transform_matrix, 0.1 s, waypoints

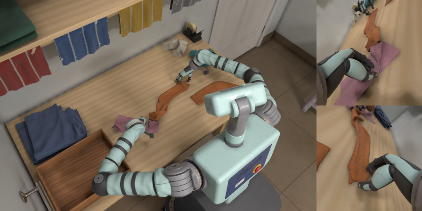R 590 -248 822, 1 -1 -100, 38 93 -1, 37, tips 13 15 105, 18 64 105, 4 64 105. L 475 132 815, 1 -2 -100, -71 71 -2, 10, tips 13 -28 105, 18 -50 105, 3 -50 105. Base. Camera -114 496 2052, 44 -35 -83, -60 -80 2
right matrix: -0.926 0.378 0.005 0.590 0.378 0.926 -0.008 -0.248 -0.008 -0.006 -1.000 0.822; gripper: 0.037; thumb: 0.013 0.015 0.105; index: 0.018 0.064 0.105; middle: 0.004 0.064 0.105
left matrix: -0.708 -0.707 0.011 0.475 -0.707 0.707 -0.017 0.132 0.004 -0.020 -1.000 0.815; gripper: 0.010; thumb: 0.013 -0.028 0.105; index: 0.018 -0.050 0.105; middle: 0.003 -0.050 0.105
base: 0.000 0.000 0.000

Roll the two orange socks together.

right matrix: -0.926 0.378 0.006 0.589 0.377 0.926 -0.009 -0.243 -0.009 -0.006 -1.000 0.854; gripper: 0.036; index: 0.018 0.065 0.105
left matrix: -0.708 -0.707 0.010 0.475 -0.707 0.707 -0.016 0.133 0.004 -0.018 -1.000 0.814; gripper: 0.011; middle: 0.003 -0.052 0.106
base: 0.000 -0.001 0.000
